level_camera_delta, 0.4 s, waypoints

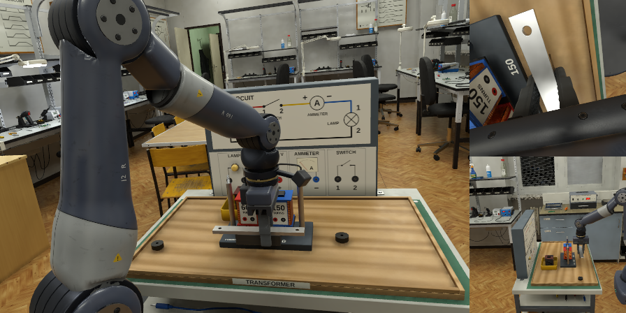R 31 365 656, 0 100 0, -24 0 -97, 24. Camera 1294, -3 27 96, 99 10 0

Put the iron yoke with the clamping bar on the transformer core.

R513398552500500500477
